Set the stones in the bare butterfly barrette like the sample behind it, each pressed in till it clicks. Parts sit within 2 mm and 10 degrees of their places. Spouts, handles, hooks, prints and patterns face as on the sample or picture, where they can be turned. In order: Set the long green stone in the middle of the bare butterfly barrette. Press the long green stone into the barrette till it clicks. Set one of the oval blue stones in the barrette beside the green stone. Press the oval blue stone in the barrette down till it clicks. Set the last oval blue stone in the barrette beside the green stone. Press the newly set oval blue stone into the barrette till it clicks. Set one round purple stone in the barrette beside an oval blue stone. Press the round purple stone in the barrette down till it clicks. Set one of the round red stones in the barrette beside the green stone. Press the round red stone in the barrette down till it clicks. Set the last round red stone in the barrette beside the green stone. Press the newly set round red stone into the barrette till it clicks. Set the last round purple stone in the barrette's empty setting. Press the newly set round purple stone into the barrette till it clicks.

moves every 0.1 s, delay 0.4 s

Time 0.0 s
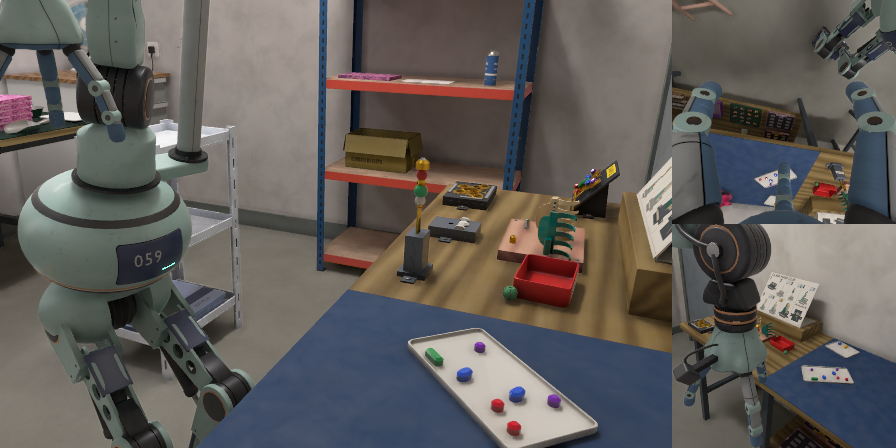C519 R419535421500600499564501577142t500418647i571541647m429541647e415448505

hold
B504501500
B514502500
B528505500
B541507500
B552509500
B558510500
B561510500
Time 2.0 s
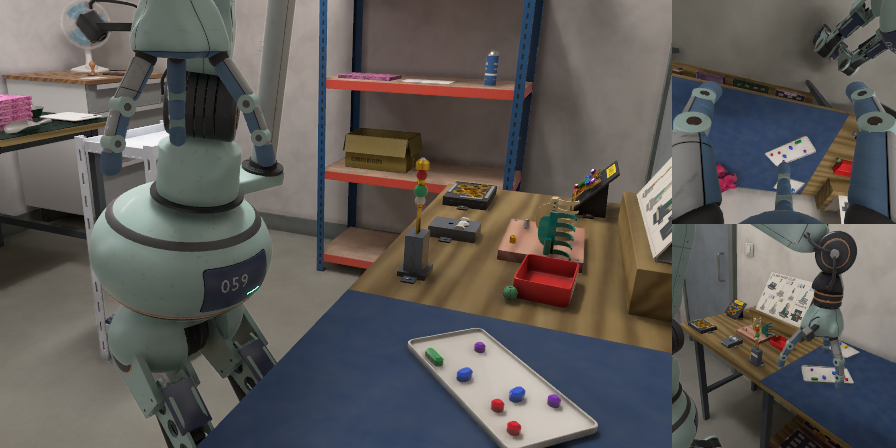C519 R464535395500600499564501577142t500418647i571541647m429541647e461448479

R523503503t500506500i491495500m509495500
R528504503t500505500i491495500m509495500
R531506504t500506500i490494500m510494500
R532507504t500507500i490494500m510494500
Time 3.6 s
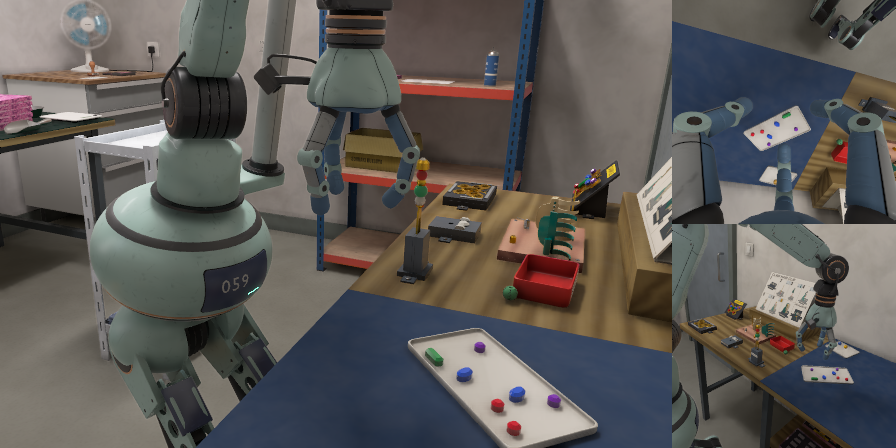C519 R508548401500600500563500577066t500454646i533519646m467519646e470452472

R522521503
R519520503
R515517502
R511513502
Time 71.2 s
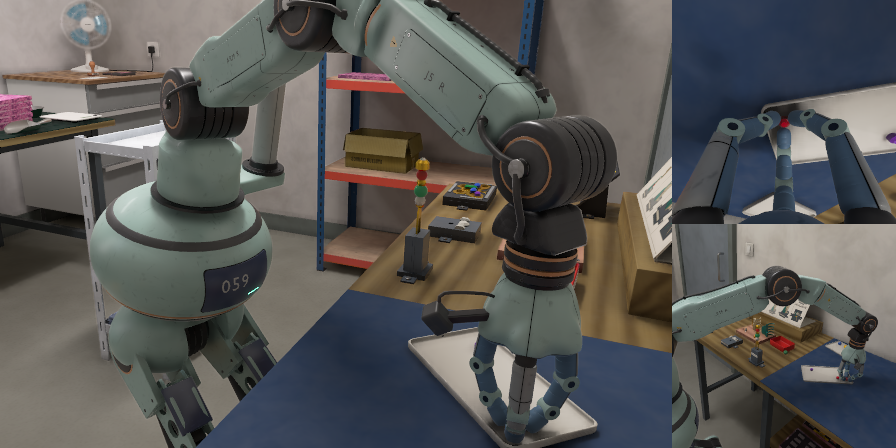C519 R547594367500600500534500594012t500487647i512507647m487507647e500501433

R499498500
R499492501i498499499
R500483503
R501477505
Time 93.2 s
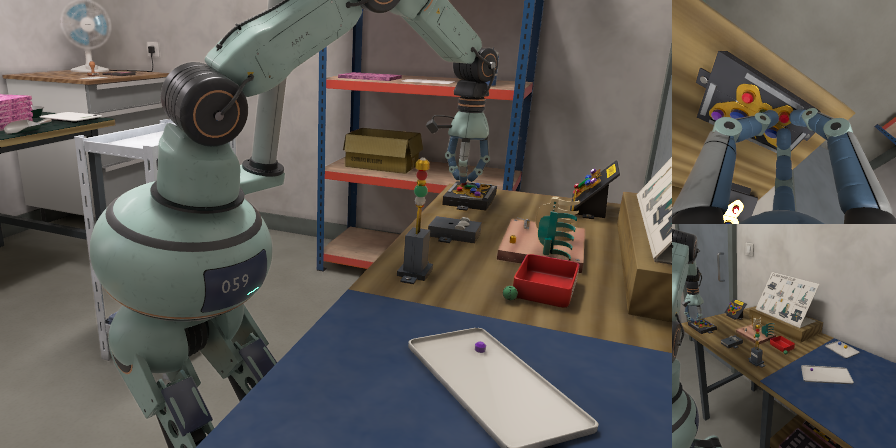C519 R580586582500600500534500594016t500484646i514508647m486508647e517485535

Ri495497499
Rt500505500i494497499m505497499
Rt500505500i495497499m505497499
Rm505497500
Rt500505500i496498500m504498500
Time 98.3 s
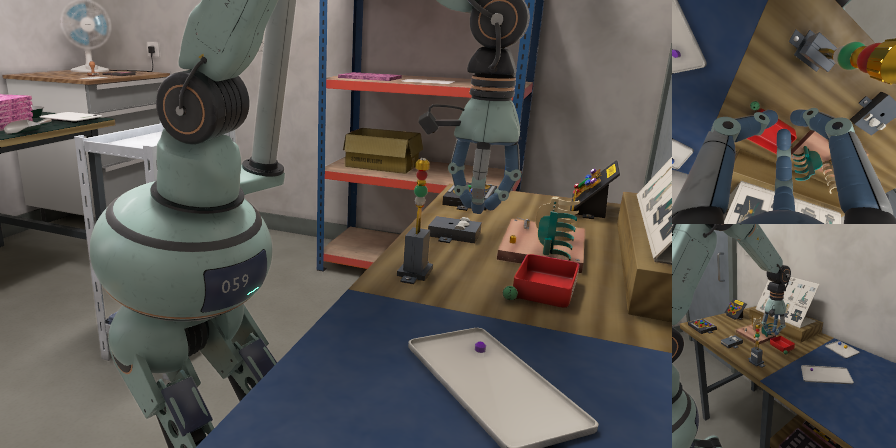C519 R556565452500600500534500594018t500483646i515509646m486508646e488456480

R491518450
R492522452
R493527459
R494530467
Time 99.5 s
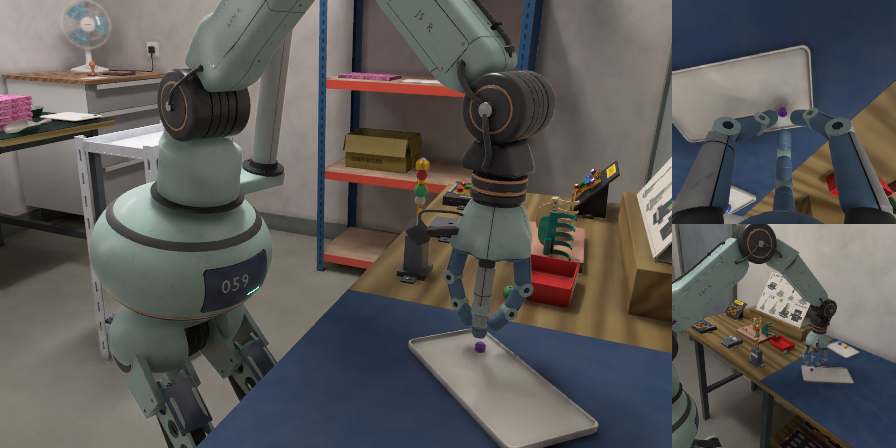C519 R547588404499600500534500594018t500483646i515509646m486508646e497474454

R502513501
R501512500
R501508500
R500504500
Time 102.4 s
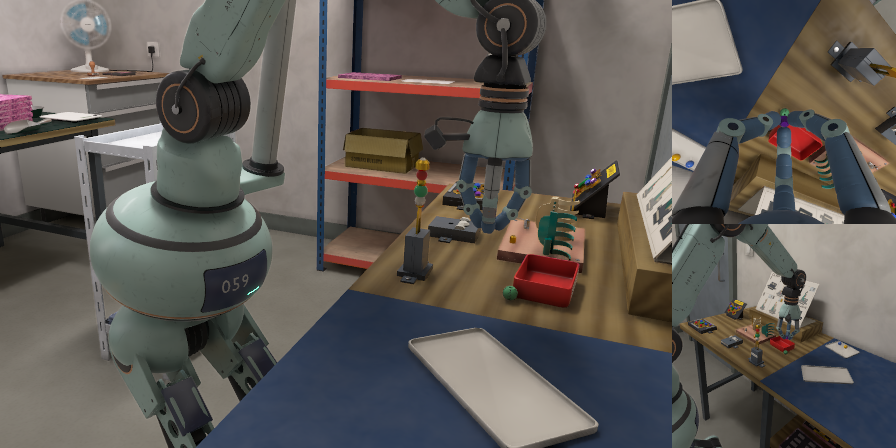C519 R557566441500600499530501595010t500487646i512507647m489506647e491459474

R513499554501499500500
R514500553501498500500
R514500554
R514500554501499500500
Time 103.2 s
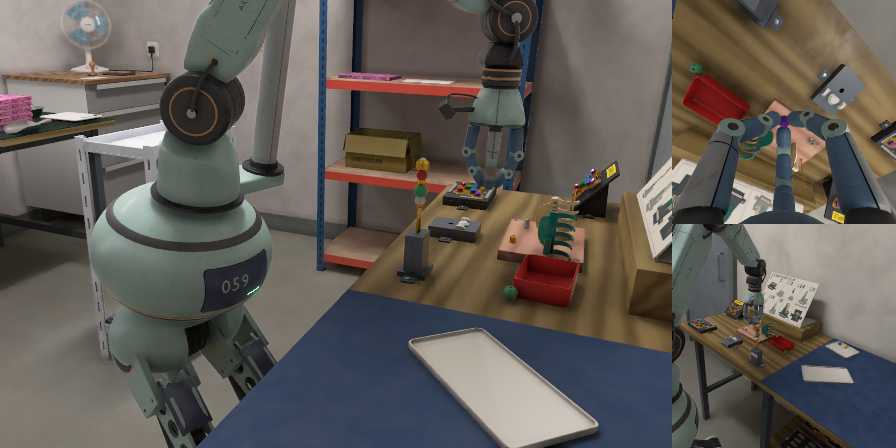C519 R569564488500600499527501596010t500487647i512507646m489506647e493457489

R514501554501498500500
R514501554
R514500554500499500500
R514500554500499500500
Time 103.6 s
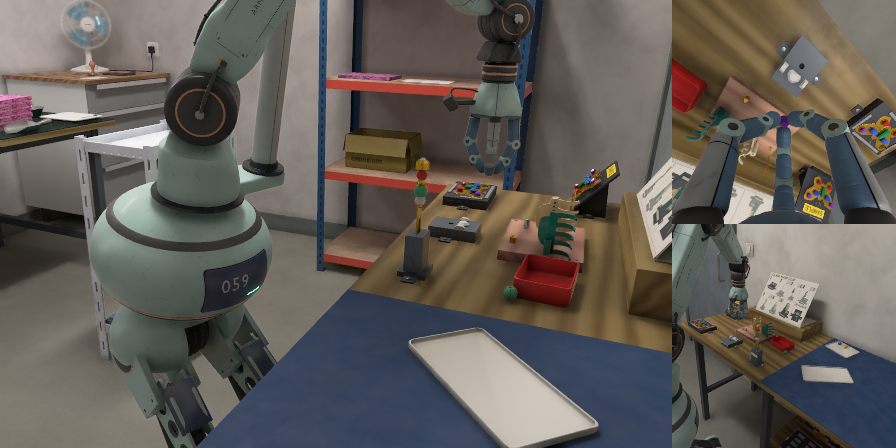C519 R575564512500600499525501597010t500487647i512507646m489506647e498460497

R514501554501498500500
R513503553
R513506554501499499500
R514510554500498499500
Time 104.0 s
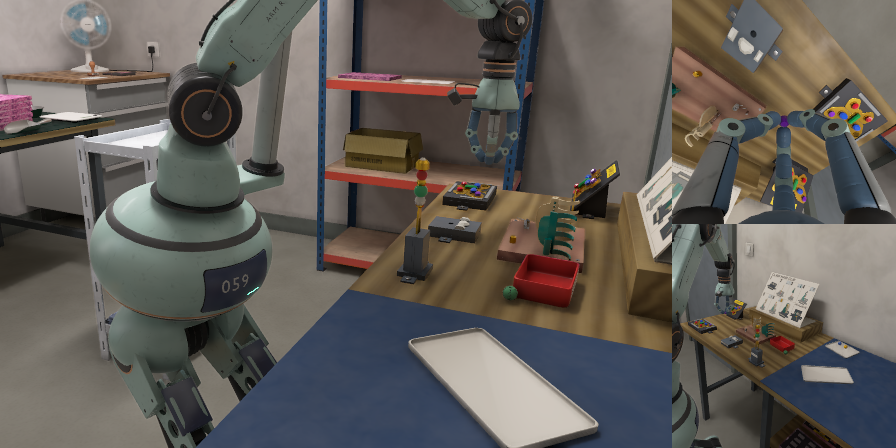C519 R581564535500600499523501597010t500487647i512507646m489506647e506465507

R514515552
R512520547501499500500
R510525541501499500500
R508526530
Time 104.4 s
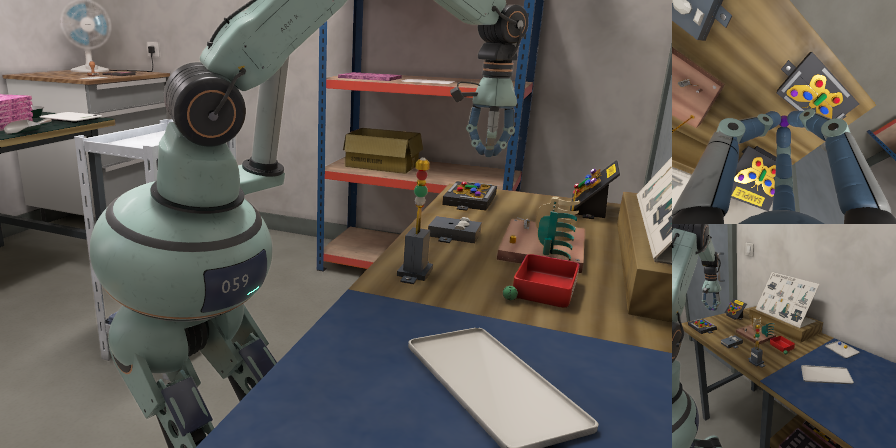C519 R587566559500600499521501598010t500487647i512507646m489506647e513473519

R506526521501499499500
R503521513501498499500
R501516507
R501509503
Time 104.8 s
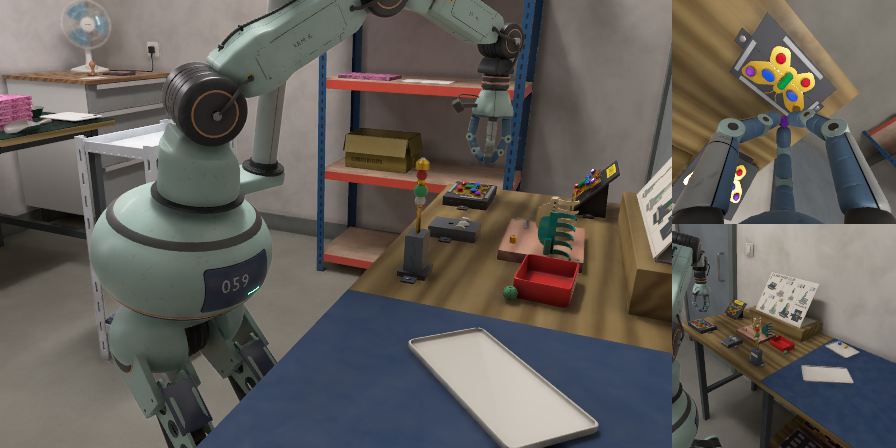C519 R591575578500600499519501598010t500487647i512507646m489506647e520487533

hold
hold
hold
R500504499
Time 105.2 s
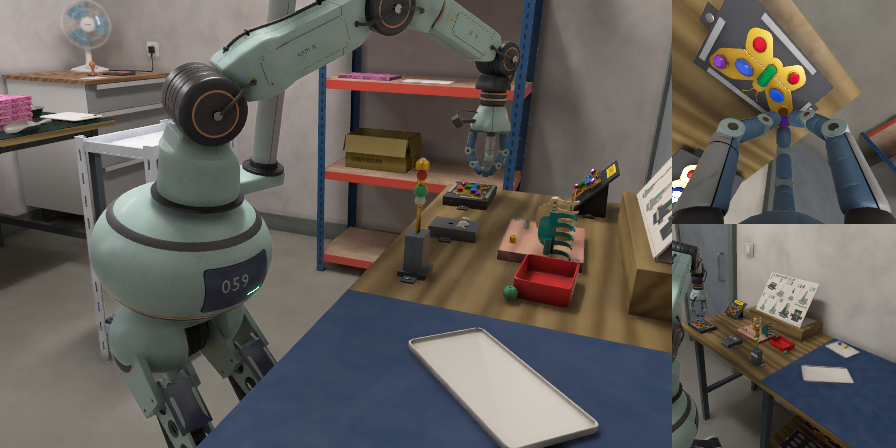C519 R593583583500600500517500599010t500487647i512507646m489506647e523495538

R501508498500500501500
R501510498
R500510499
R499508500
R500506500
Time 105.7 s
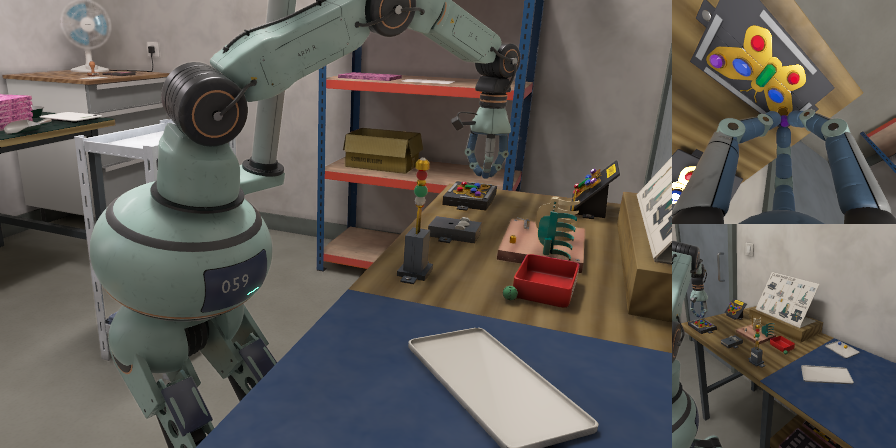C519 R593584583501600500517500599010t500487647i512507646m489506647e523496538

hold
Rm502500499
hold
hold
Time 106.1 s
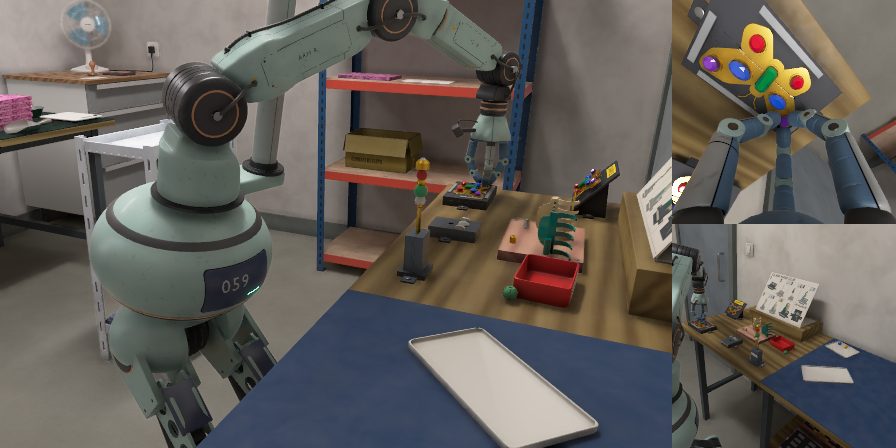C519 R593588583500600500517500599010t500487646i512507646m489506647e524498538

Rm501500500
Ri499500500m500499500
Rt500498500i502501500m498501500
Rt500497500m498501500
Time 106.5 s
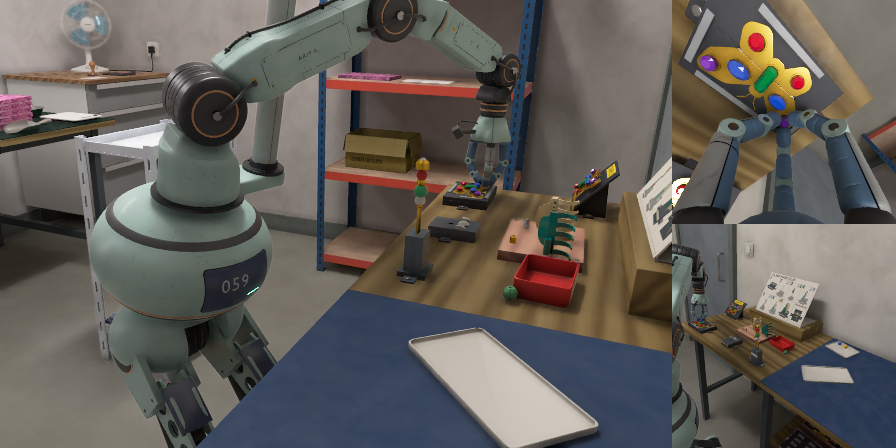C519 R593589583500600500517500599010t500487646i512507646m489506647e524498538

Ri502501500
hold
R500497501m499501500
R499492501
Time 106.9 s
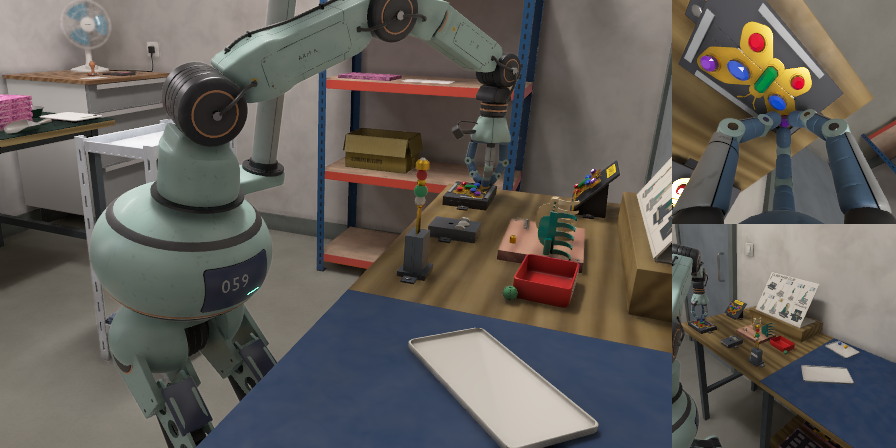C519 R593589582500600500517500599012t500487646i512507646m488507647e524498538

R499491501
R499495500
R500498500
Rt500499500
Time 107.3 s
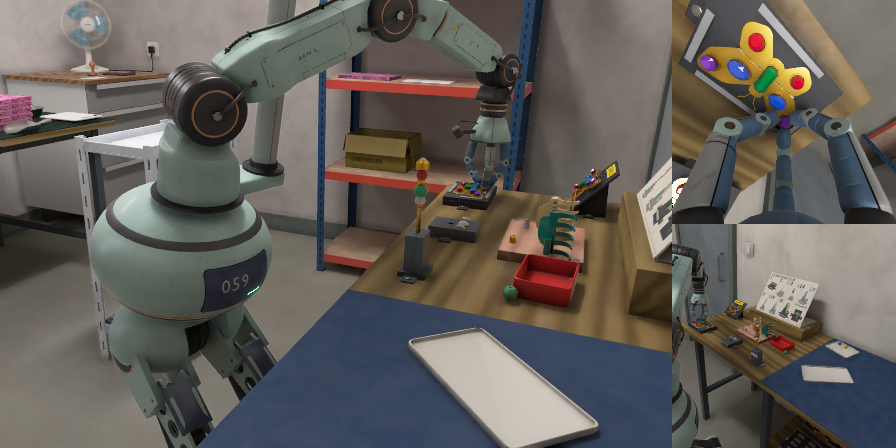C519 R593588583500600500517500599015t500485646i514508646m486508647e524498538

hold
Rt500504500i496498500m505498500
hold
Rm505497500
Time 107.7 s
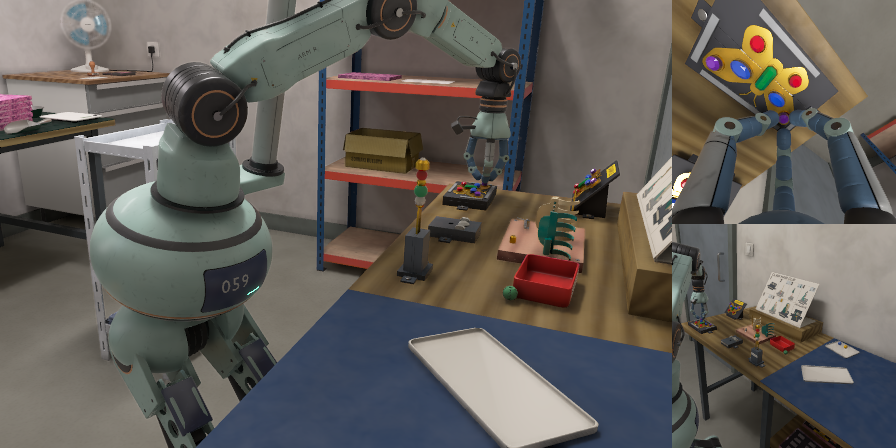C519 R593586583500600500517500599016t500485646i514508646m486508647e523497538

Rt500504500i496498500m505497499
Rt500504500i496498500m505497499
Rt500504500i496498500m505497500
Rt500504500i496498500
Rt500505500i496497500m503498500
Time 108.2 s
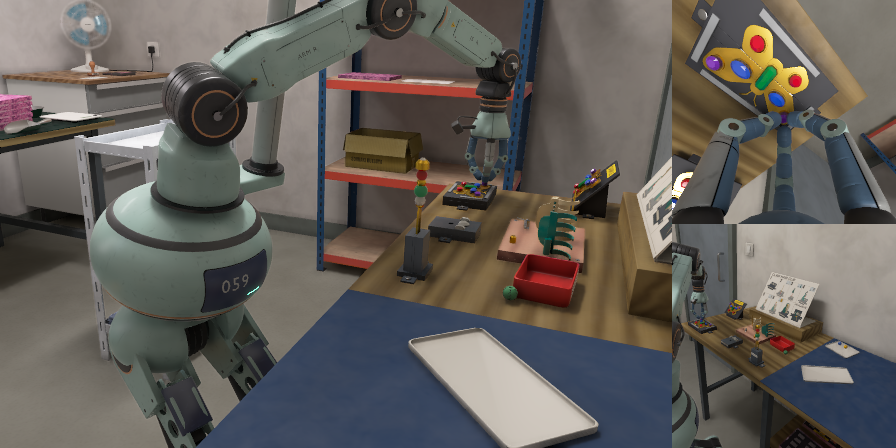C519 R593586583500600500517500599008t500488646i511506646m490506647e523497538

R500502500t500504498i495497497m505497497
R500505500t500505497i494496496m507496496
R500509500t500505497i493496496
R500512500t500505498
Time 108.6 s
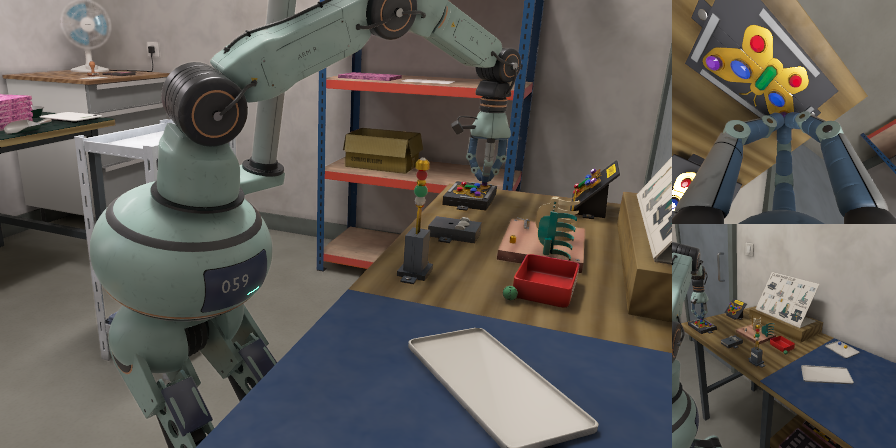C519 R593586583500600500517500599001t500491647i508505647m494504647e523497538

R499516499t500507497i491495495m510494495
R499519499
R499521500
hold
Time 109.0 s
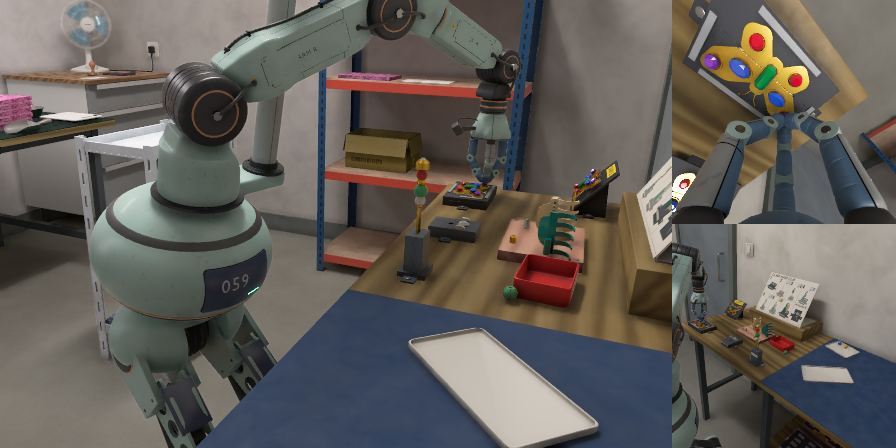C519 R593587583500600500517500599000t500493647i507504647m494504647e524497538

hold
R499506500t500503499i495497498m505497498
R499492500t500501500i499500500m501500500
R498478500t500498500i502501500m498501500
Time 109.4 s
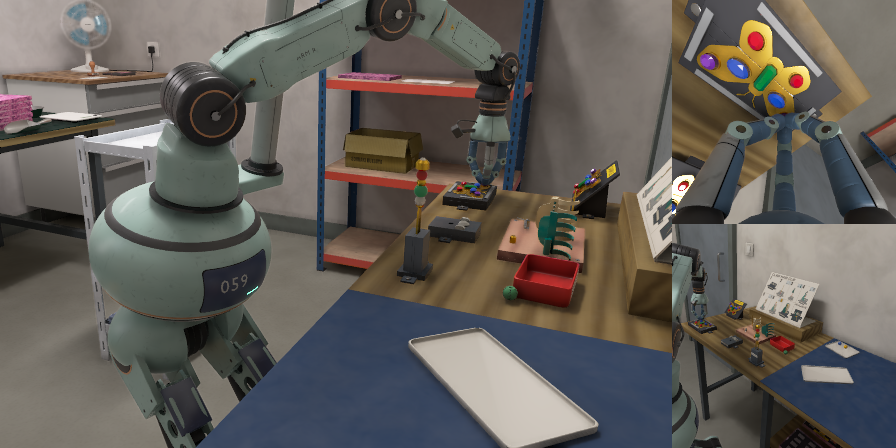C519 R593588583501600501517499599000t500494646i507504647m494504647e524498538

R495465498t500492500i506503500m493504500
R492462497t500483500i516509499m483509499
R490465496t500478500i518510499m482510499
R489470496
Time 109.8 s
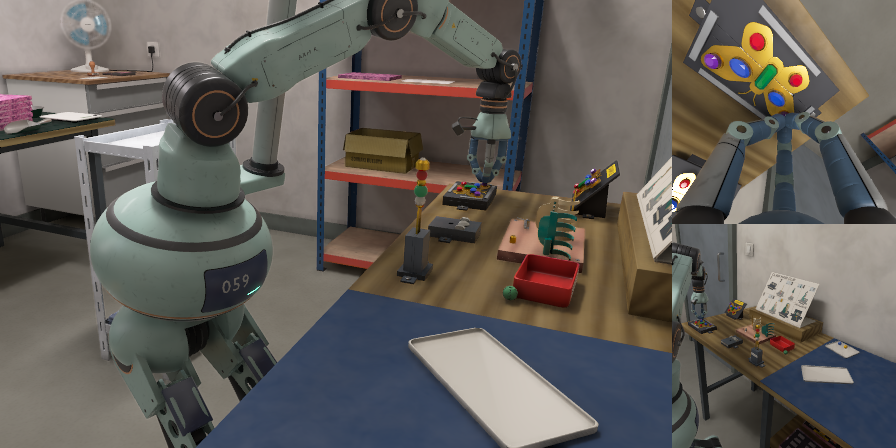C519 R593586583500600500517500599000t500494646i507505647m494504648e523497538

R488476495t500491500i508504500
R491484496
R494490498
R497496500
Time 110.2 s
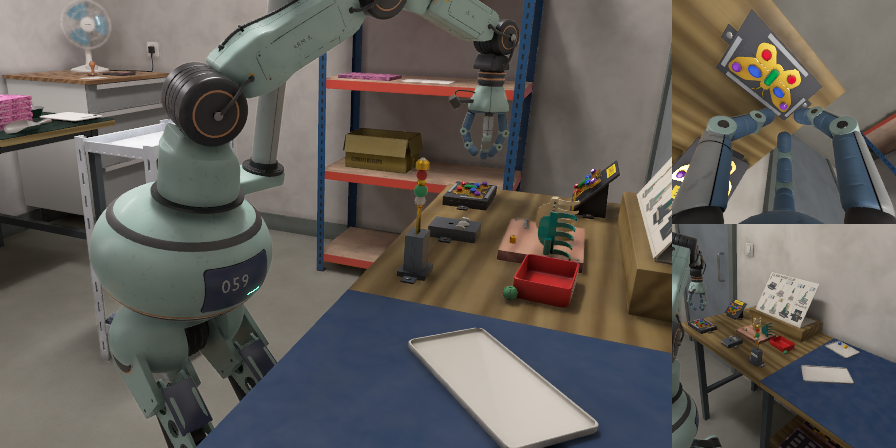C519 R589570582500600500517500599033t500475646i521513646m479512647e519488535

R499498500
hold
hold
hold
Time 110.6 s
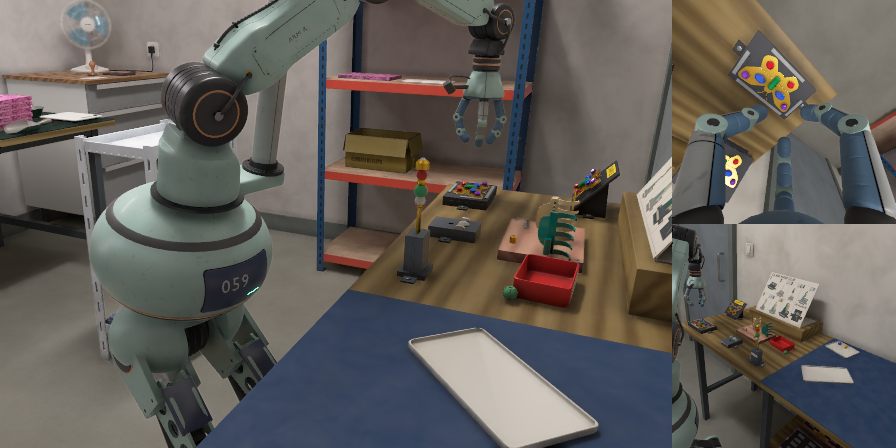C519 R586564580500600500517500599044t500470647i526515646m474515647e516482533

hold
hold
hold
hold
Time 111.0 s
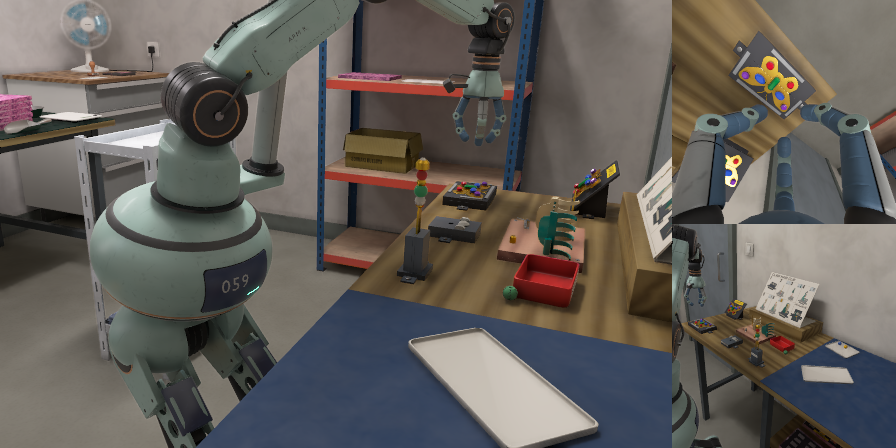C519 R586563580500600500517500599044t500470647i526515646m474515647e515482533

hold
hold
hold
hold
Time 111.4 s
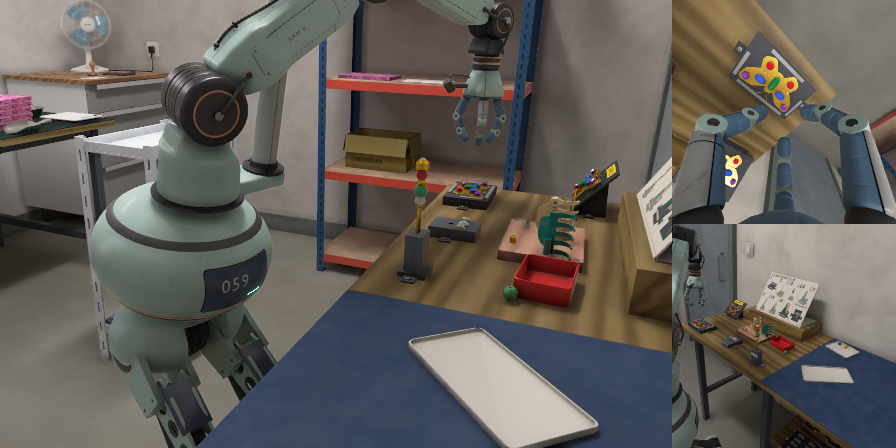C519 R586563580500600500517500599044t500470647i526515646m474515647e515482533

hold
hold
hold
hold
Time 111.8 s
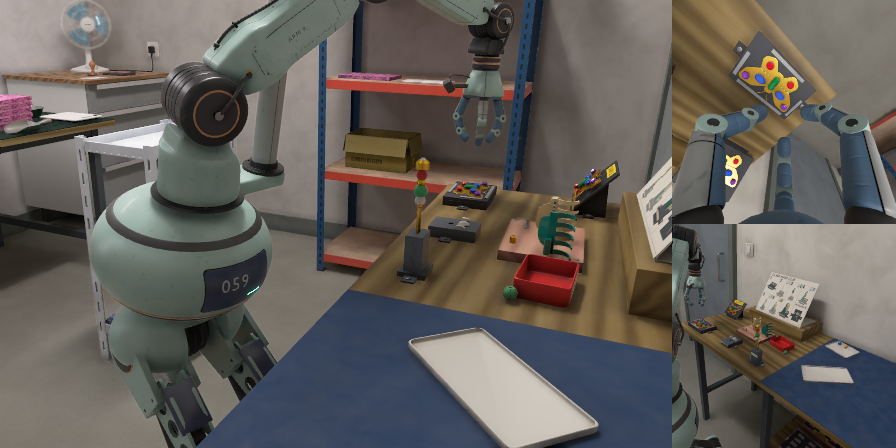C519 R586563580500600500517500599044t500470647i526515646m474515647e515482533

done
